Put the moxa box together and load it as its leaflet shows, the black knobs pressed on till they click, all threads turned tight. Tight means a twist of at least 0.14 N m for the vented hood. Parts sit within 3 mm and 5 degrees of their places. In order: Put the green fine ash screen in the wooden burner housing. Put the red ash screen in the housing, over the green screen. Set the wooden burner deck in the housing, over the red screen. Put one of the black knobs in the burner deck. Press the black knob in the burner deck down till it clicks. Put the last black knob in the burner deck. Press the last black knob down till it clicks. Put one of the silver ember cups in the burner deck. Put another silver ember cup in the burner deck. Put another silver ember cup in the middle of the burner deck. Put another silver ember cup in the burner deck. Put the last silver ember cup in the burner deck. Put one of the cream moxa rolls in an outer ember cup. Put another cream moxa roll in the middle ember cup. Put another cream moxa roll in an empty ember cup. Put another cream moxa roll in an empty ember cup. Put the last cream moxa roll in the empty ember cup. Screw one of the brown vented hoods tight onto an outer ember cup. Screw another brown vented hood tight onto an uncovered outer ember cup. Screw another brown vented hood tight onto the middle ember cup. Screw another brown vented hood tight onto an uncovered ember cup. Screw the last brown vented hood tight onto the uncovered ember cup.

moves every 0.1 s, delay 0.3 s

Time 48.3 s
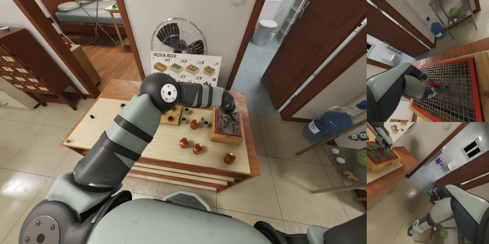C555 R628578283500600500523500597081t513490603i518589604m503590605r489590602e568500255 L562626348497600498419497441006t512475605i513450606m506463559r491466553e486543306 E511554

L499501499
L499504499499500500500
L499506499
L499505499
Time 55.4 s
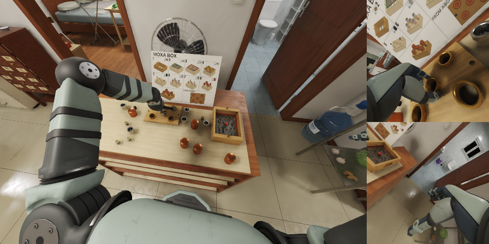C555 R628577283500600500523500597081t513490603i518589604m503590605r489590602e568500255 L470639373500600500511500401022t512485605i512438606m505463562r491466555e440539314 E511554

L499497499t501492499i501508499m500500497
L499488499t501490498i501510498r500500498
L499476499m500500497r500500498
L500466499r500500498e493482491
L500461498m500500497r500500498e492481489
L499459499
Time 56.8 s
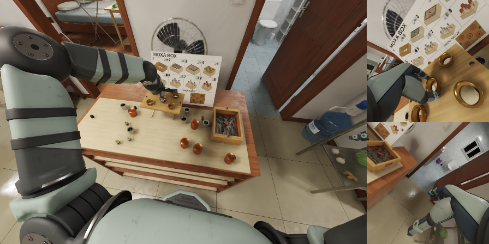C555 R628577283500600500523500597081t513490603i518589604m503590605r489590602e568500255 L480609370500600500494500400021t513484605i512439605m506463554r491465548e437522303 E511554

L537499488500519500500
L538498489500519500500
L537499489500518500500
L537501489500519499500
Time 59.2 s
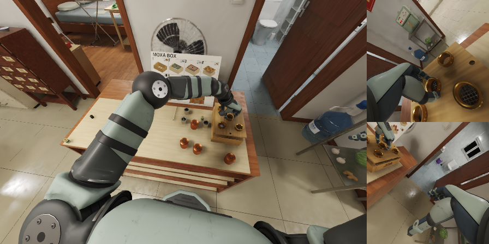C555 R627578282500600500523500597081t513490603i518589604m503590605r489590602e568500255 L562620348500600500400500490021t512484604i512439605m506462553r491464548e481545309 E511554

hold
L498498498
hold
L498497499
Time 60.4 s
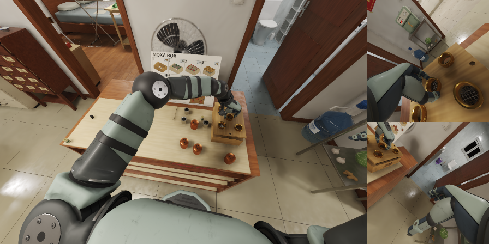C555 R628578283500600500523500597081t513490603i518589604m503590605r489590602e568500255 L561620348501600499400500490021t512484604i512439605m506462553r491464548e481546310 E511554

hold
hold
L498499499
L498500499
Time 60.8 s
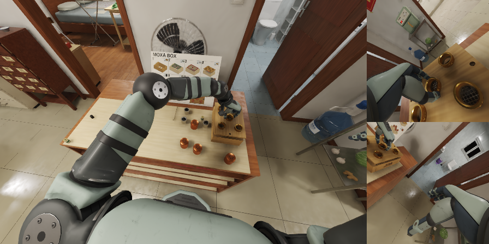C555 R628578282500600500523500597081t513490603i518589604m503590605r489590602e568500255 L562621348501600499400500490021t512484604i512439605m506462553r491464548e481546310 E511554

L498503499
L499506498
L499504498
hold
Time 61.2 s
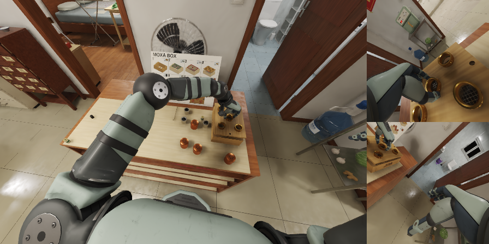C555 R628578282500600500523500597081t513490603i518589604m503590605r489590602e568500255 L561621348501600499400501490021t512484604i512439605m506462553r491464548e481546310 E511554

hold
L499502499500500501500
L499506500
L499508499
L499506499
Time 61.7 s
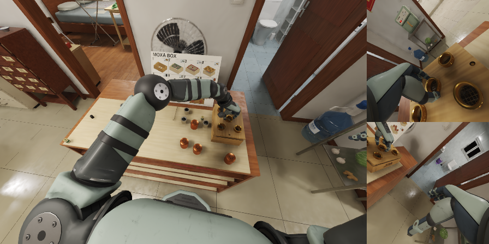C555 R628578282500600500523500597081t513490603i518589604m503590605r489590602e568500255 L562623348501600499400500490021t512484604i512439605m506462553r491464548e482547310 E511554

L499503499
hold
hold
Lt501495499i501504499
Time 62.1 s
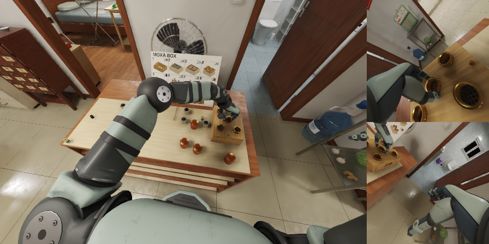C555 R628578282500600500523500597081t513490603i518589604m503590605r489590602e568500255 L562626348500600499400499490021t512484604i512439605m506462553r491464548e482550310 E511554

Lt501500500i500501500
L498498499t500501500i500499500
hold
Lt500501500i500499500
L498496499i500499500
L495487499500499500500t500505500i500495500
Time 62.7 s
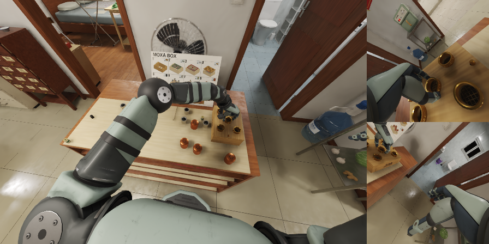C555 R628578283500600500523500597081t513490603i518589604m503590605r489590602e568500255 L562626348500600499400500490023t512486604i513437605m506462553r491464548e482549310 E511554

L489479500500498500500i500494500m500501504r500501504
L470483502501494500500m500502506r500502505
L452492504501489500500i500498500m500501506r500502505
L441499505500487500500m500500505r500500504e453479507
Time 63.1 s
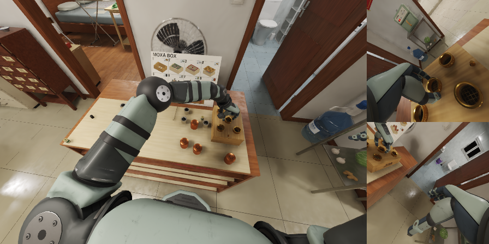C555 R628578283500600500523500597081t513490603i518589604m503590605r489590602e568500255 L561623348500600499401499489028t512488604i512434605m506462553r491464548e480545310 E511554

L439501505500487500500r500500503
L441502504500487500500m500500502
L441502504500487500500
L441503504500487500500m500500501
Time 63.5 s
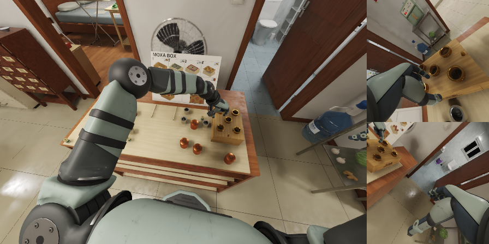C555 R628578283500600500523500597081t513490603i518589604m503590605r489590602e568500255 L541620350500600499403500475031t512491604i512431605m506464560r491466554e462536312 E511554

L441503505500487500500
L441503505500487500500
L441502505500487500500e458498492
L440503505499487500500e458500490
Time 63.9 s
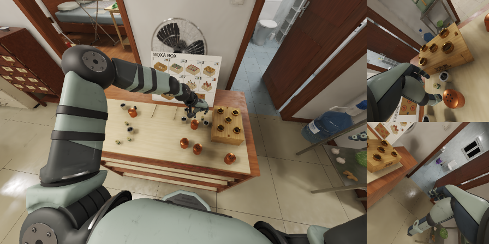C555 R628578283500600500523500597081t513490603i518589604m503590605r489590602e568500255 L517621352500600500410500457031t512491604i512431605m506464562r491466555e444530310 E511554

L441503505499487501500e461501488
L441503505500487501500
L442503504500487500500
L441503504500487500500
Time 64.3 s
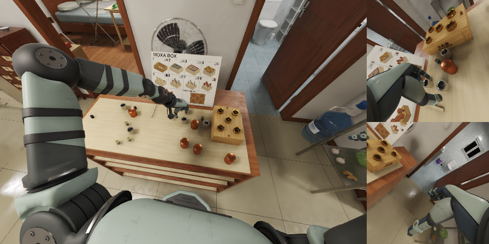C555 R628578283500600500523500597081t513490603i518589604m503590605r489590602e569500255 L490623355500600499421500438031t512491604i512431605m506464562r491466555e427530306 E511554

L441502505500487500500
L442502505500487500500
L442503505500487500500
L441503505500487501500
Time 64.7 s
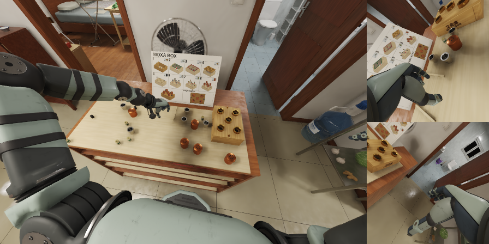C555 R628577283500600500523500597081t513490603i518589604m503590605r489590602e569500255 L469624357500600500432500426031t512491604i512431605m506464562r491466555e412531298 E511554

L441503504500487501500e475510481
L442502504500487501500e476512481
L442503504500487500500
L442503505500487500500
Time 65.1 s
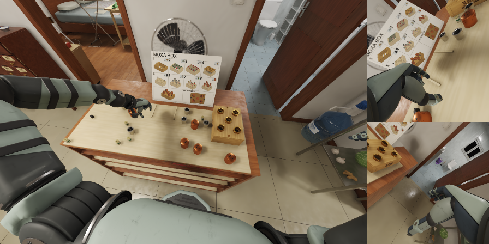C555 R628577283500600500523500597081t513490603i518589604m503590605r489590602e569500255 L444625359500600500447500415031t512491604i512431605m506464562r491466555e400534290 E511554

L441503505500486500500
L442502505500487501500
L443502504500487501500
L443502504500487500500
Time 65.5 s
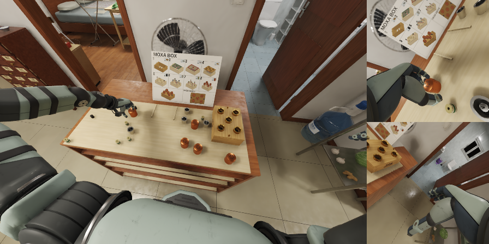C555 R628577283500600500523500597081t513490603i518589604m503590605r489590602e569500255 L420627362501600500464500407031t512491604i512431605m506464562r491466555e392539282 E511554

L442502504500486500500
L442502504500487501500
L443502504500487501500e496515503
L443503504500487500500
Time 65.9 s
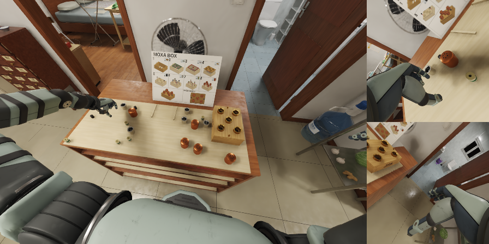C555 R628577283500600500523500597081t513490603i518589604m503590605r489590602e569500255 L396628364501600500483500401031t512491604i512431605m506464562r491466555e389543280 E511554

L446502504500487500500
L455501503501490501500
L469500502501493501500
L484499501
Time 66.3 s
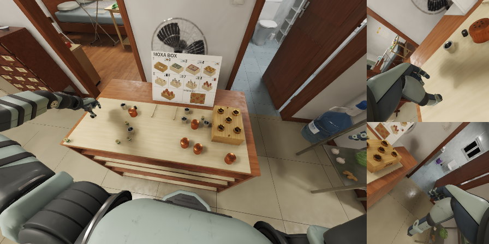C555 R628577283500600500523500597081t513490603i518589604m503590605r489590602e569500255 L372629366501600499502499400031t512491604i512431605m506464562r491466555e388549282 E511554

hold
L501498499500499500500
hold
hold
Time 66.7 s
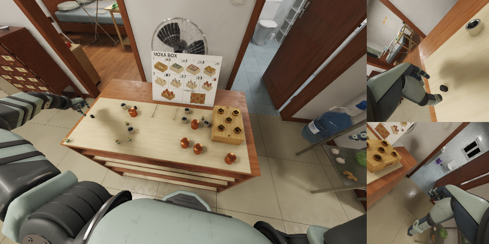C555 R628577283500600500523500597081t513490603i518589604m503590605r489590602e569500255 L360630367501600500510500401031t512491604i512431605m506464562r491466555e389552284 E511554

hold
hold
L502499498
L503499498
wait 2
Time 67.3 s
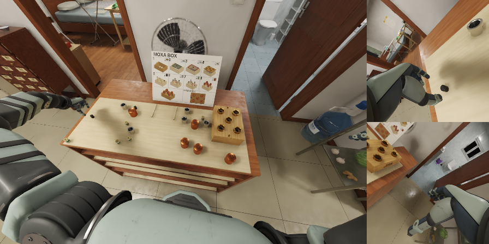C555 R628577283500600500523500597081t513490603i518589604m503590605r489590602e569500255 L360630367501600500511499401031t512491604i512431605m506464562r491466555e389551284 E511554

hold
L500506499t500496500i500503500
L500515499t500493500i500507500
L500521498t500490500i500510500
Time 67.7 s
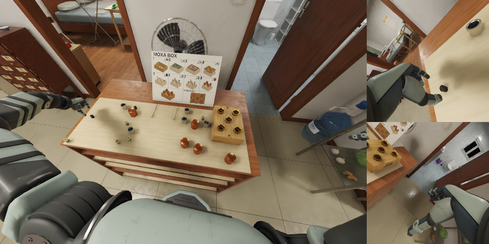C555 R628577283500600500523500597081t513490603i518589604m503590605r489590602e569500255 L361630367501600499511499401031t512491604i512431605m506464562r491466555e388551284 E511554

L501522499t500497500i500503500
L501519499t501492499i501507499m500500498r500500498
L501514498t500499500i500503500m499500500r500500501
L501507498t500501500i500501500m500500501r500500501
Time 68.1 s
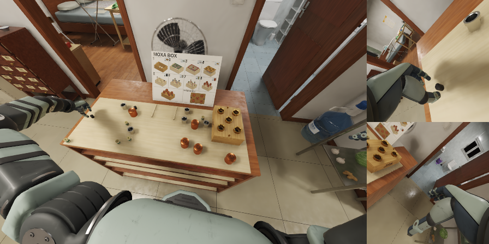C555 R628577283500600500523500597081t513490603i518589604m503590605r489590602e569500255 L361638367501600499511499401019t512483605i513439605m506464562r491466555e389556286 E511554

Lt500497499i500504499m500500501r500499500
Lt500499500i499500500r500499500
Lt500498500i500502500
Lt500501501i500499501r500501501
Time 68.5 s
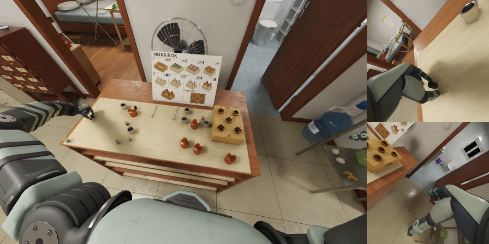C555 R628577283500600500523500597081t513490603i518589604m503590605r489590602e569500255 L361642367501600499511499401014t513480604i513443605m505464562r491466555e389558287 E511554

L501498500t500497500i500503500
Lt500496500i500505500
Lt500495500i500506500
L501499499t500496500i501505500
Lt500496500i501505500
Lt500498500
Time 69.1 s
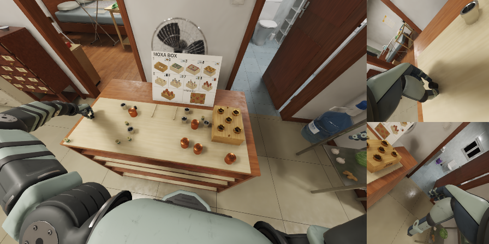C555 R628577283500600500523500597081t513490603i518589604m503590605r489590602e569500255 L361642367501600500511499401008t513476604i513447605m505464562r491467556e389558287 E511554

Lt500497499i500505498m500500499r500500499
L501497499t500496499m500500498r500500498
L503487498500501501500t500494499i500505499m500500497r500500497
L508475497
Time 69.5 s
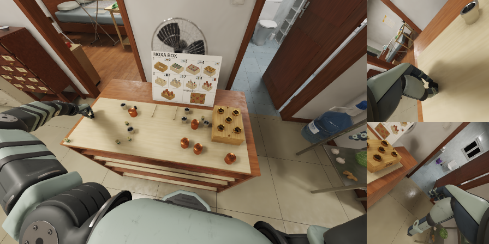C555 R628577283500600500523500597081t513490603i518589604m503590605r489590602e569500255 L361642368501600500511499401006t513475605i513449606m505464562r491467556e389558287 E511554

L520466494501503500500i501505499m500500498r500500498
L533465491500505500500i501506498m500500498r500499498
L545474489500507500500e495478480
L552486488500508501500
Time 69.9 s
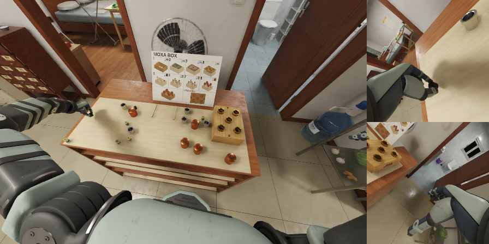C555 R628577283500600500523500597081t513490603i518589604m503590605r489590602e569500255 L364634367500600500509500400005t512474605i513449606m505464559r491467553e388552283 E511554

L555494487500508500500
L556496487500508500500
L556495487500509500500
L556496487500509500500e504490500
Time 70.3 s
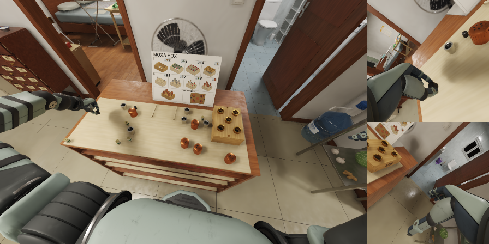C555 R628577283500600500523500597081t513490603i518589604m503590605r489590602e569500255 L384627362499600500499500400005t512475605i513450606m505464558r491466551e386544276 E511554

L556496487500508499500e505492503
L556496487500508499500e507492506
L556495487500509500500e510490510
L556495487500509500500e512489513
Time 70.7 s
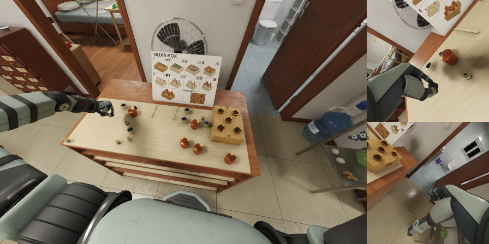C555 R628577283500600500523500597081t513490603i518589604m503590605r489590602e569500255 L407626357500600501486501401005t512475605i513450606m505464558r491466551e388540275 E511554

L556496487500509500500e515489516
L555496487500508500500e518489519
L555496487500508499500
L556496487500509499500t502494499i501504499
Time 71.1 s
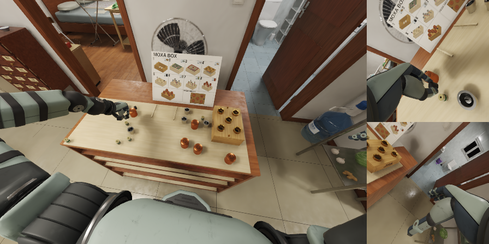C555 R628577283500600500523500597081t513490603i518589604m503590605r489590602e569500255 L433624352499600501473500404005t512475605i513450606m505464558r491466551e393535280 E511554

L556496487500509500500
L555495487500508500500
L555496487500508499500
L555496487500509499500
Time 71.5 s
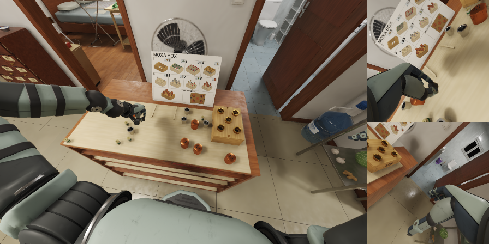C555 R628577283500600500523500597081t513490603i518589604m503590605r489590602e569500255 L454623347499600500462500407005t513474605i514450606m505464558r491466551e403529289 E511554

L555496487500509500500
L555496487500508500500
L555496487500508500500e543495515
L556495487500509499500e543497512
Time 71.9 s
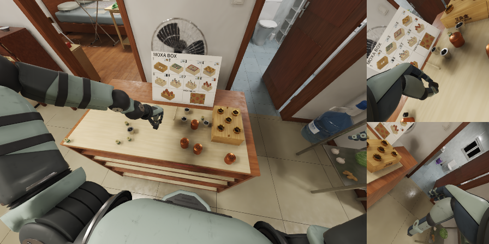C555 R628578283500600500523500597081t513490603i518589604m503590605r489590602e569500255 L477622342500600500451500413005t514474605i514449606m505464558r491466551e420523298 E511554

L555495487500509499500e544497509
L554496487500508500500e545498507
L554496487500508500500e544500505
L554496487500508499500
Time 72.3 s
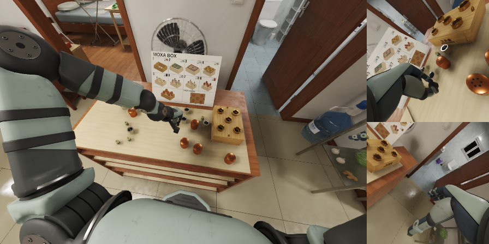C555 R628577283500600500523500597081t513490603i518589604m503590605r489590602e568500255 L503620336500600500440500420005t514474605i514449606m505464558r491466551e438521303 E511554

L555496487500509499500
L555496487501509499500
L553496487501508500500
L554497487500508500500
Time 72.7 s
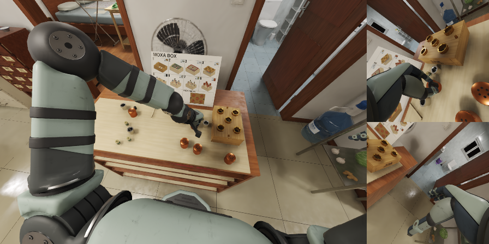C555 R628578283500600500523500597081t513490603i518589604m503590605r489590602e568500255 L523619332500600500432500427005t514474605i514449606m505464558r491466551e457521304 E511554

L553498487500508499500
L551499488500508499500
L539502491500507500500
L525506494
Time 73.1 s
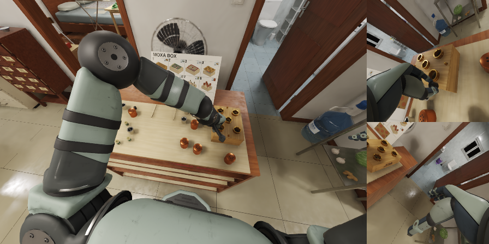C555 R628578283500600500523500597081t513490603i518589604m503590605r489590602e568500255 L546618327500600500424500435005t514474605i514449606m505464558r491466551e473524302 E511554

L511505497501502499500
hold
hold
hold
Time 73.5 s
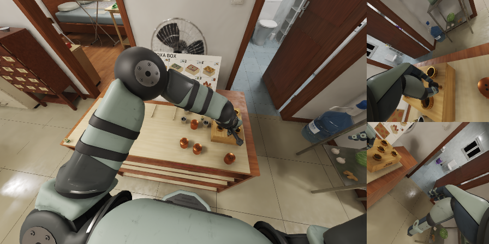C555 R627578283500600500523500597081t513490603i518589604m503590605r489590602e567500255 L558620324499600500419500441005t514474605i514449606m505464558r491466551e482528300 E511554

hold
L499499499t500495498
L498499499
L497499500
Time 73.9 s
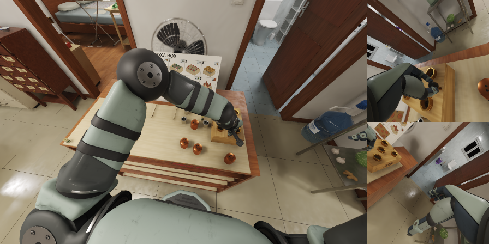C555 R628578283500600500523500597081t513490603i518589604m503590605r489590602e568500255 L558620324500600501419500441005t514474605i514449606m505464558r491466551e483528300 E511554

L497499500
hold
hold
hold
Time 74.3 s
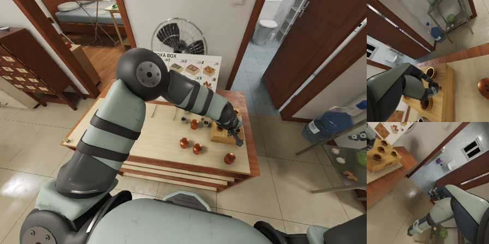C555 R628578283500600500523500597081t513490603i518589604m503590605r489590602e568500255 L557620325500600501419500441005t513474604i514449606m505464558r491466551e482528300 E511554

L498504499500500499500
L498509500501500498500
L498512500
L498511500
hold
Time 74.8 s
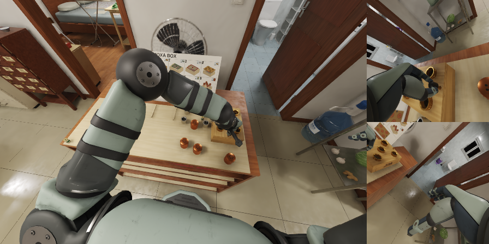C555 R628578283500600500523500597081t513490603i518589604m503590605r489590602e568500255 L557622325501600501419502441005t513474604i514449606m505464558r491466551e482529301 E511554

L499501499
hold
hold
Lt500496499i500504499
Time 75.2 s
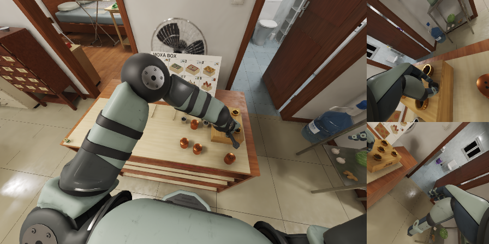C555 R628578283500600500523500597081t513490603i518589604m503590605r489590602e568500255 L557625325502600501419502441005t513474604i514449606m505464558r491466551e483531302 E511554

Lt500499500i500501500
Lt500501500i500499500
hold
Lt500501500i500499500
Lt500501500i500499500
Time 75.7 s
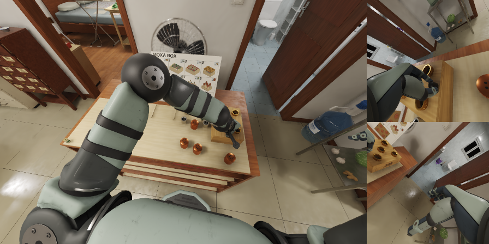C555 R628578283500600500523500597081t513490603i518589604m503590605r489590602e568500255 L557625325502600501419502441006t513475605i513449606m505464558r491466551e483531302 E511554

L499498499t500503500i500497500
L499496500t500506500i500493500m500500501r500500501
L499489500500500501500t500504500m500500502r500500503
L499484499499500502500i499496499m500499503
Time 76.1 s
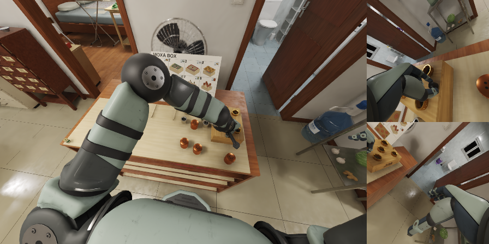C555 R628578283500600500523500597081t513490603i518589604m503590605r489590602e568500255 L557625325502600501419502441008t513476605i513447606m505464558r491466551e483531302 E511554

L499487499i499499499m500500503r500500503
L499494499
hold
Lt500499500m500500501
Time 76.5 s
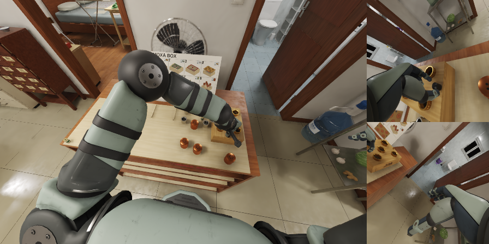C555 R628578283500600500523500597081t513490603i518589604m503590605r489590602e568500255 L557621325500600500419500441016t513480605i513441605m505463560r491466554e482528300 E511554

Lt500498500i500501500
Lt500495500i500504500
Lt500495500
Lt500495500i500504500
Lt499496500i500504500
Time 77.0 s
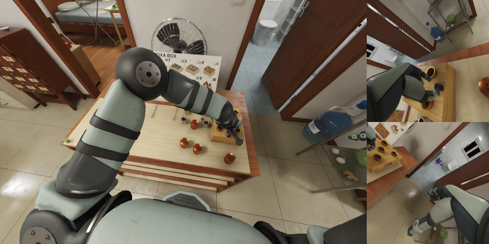C555 R628578283500600500523500597081t513490603i518589604m503590605r489590602e568500255 L557620325500600500419500441014t513479605i513441605m506464562r491466555e482528300 E511554

Lt499496500i500504500
Lt500496500i501504500
Lt500495500i500504500
Lt500495500i500504500
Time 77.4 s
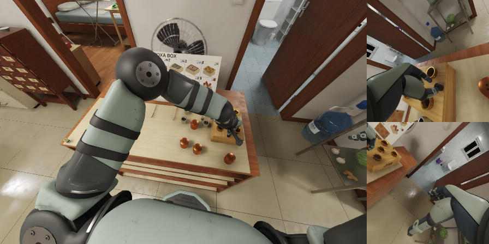C555 R628578283500600500523500597081t513490603i518589604m503590605r489590602e568500255 L557620325500600500419500441006t513473605i513447605m506464562r491466555e482528300 E511554

Lt500495500i500504500
Lt500495500i501505500
Lt500496500i501505500
L498500499i501505500
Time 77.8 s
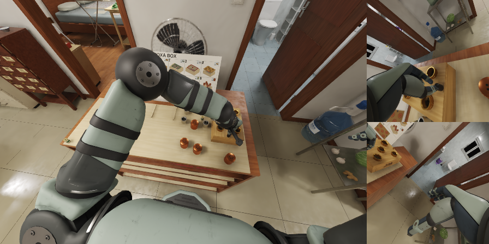C555 R628578283500600500523500597081t513490603i518589604m503590605r489590602e568500255 L557620325500600500419500441000t513468605i513451605m506464562r491466555e482528300 E511554

L498502499t501488496i502511496m500500499r500500499
L499504499t503475488i505524487m500500498r500500498
L499505499t501484494i502515494m500500497r500500498
L499506499t502490496i502509497m500500497r500500498
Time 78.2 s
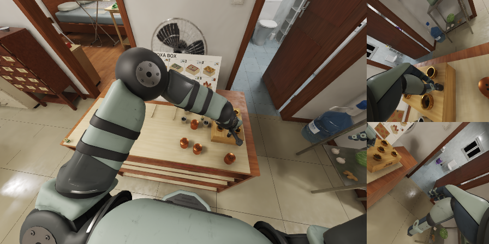C555 R628578283500600500523500597081t513490603i518589604m503590605r489590602e568500255 L557620325500600500419500441000t513465605i514455606m506464562r491466555e482528300 E511554

L498507499t502495499i500503499m500500497r500500498
L499509499t503492497i500506497m500500497r500500498
L499511500499500501500r500500498e501510505
L498512500t503491497m500500501r500500499
